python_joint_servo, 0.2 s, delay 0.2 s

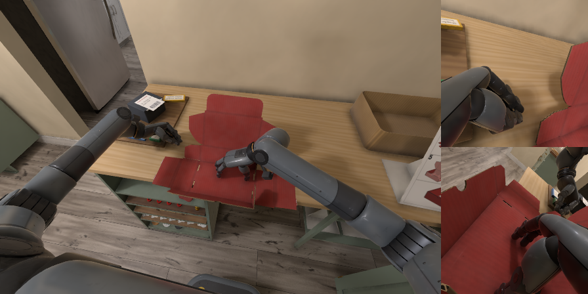R joints 38 32 -55 102 67 -61 -29, 487 45 818, 1 1 -100, 3 100 1, 82, tips 17 -3 123, 28 96 125, 6 95 124, -13 40 67. L joints 16 51 -14 80 103 -58 10, 583 291 841, -18 -81 -55, -98 8 19, 0, tips 16 -42 123, 24 -53 125, 6 -51 124, -13 -41 61. Torso joints 658. Base. Head 12 50. Camera 122 15 1409, 63 13 -76, 21 -98 0
right.servo_j([0.672, 0.555, -0.955, 1.774, 1.163, -1.063, -0.502])
right.gripper.move(0.082)
right.move_thumb(0.017, -0.003, 0.123)
right.move_index(0.028, 0.096, 0.125)
right.move_middle(0.006, 0.095, 0.124)
right.move_ring(-0.013, 0.040, 0.067)
left.servo_j([0.287, 0.887, -0.249, 1.389, 1.801, -1.016, 0.167])
left.gripper.move(0.000)
left.move_thumb(0.016, -0.042, 0.123)
left.move_index(0.024, -0.053, 0.125)
left.move_middle(0.006, -0.051, 0.124)
left.move_ring(-0.013, -0.041, 0.061)
torso.move(0.658)
base.move(0.000, 0.000, 0.000)
head.move(0.207, 0.873)

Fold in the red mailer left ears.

right.servo_j([0.672, 0.545, -0.967, 1.745, 1.164, -1.064, -0.509])
right.gripper.move(0.086)
right.move_thumb(0.017, -0.003, 0.124)
right.move_middle(0.006, 0.103, 0.126)
right.move_ring(-0.013, 0.040, 0.066)
left.servo_j([0.282, 0.895, -0.278, 1.407, 1.761, -0.964, 0.339])
left.move_thumb(0.016, -0.044, 0.122)
left.move_index(0.024, -0.050, 0.124)
